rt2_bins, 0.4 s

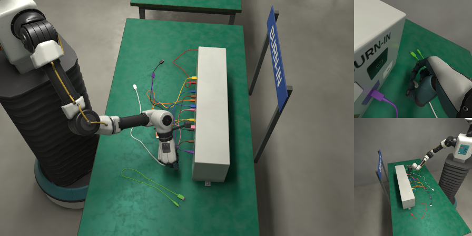R 248 -661 41, 20 -19 -96, -68 -73 0, 2, tips 19 33 107, 22 55 109, 7 45 63, -10 43 56, -22 42 51. Base. Camera -206 -1154 1344, 38 43 -82, 77 -63 3

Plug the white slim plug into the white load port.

0 126 127 124 128 128 132 255 128 128 128 128 128 128 128 128 128 128 128 128 128 128 128 128 128 128
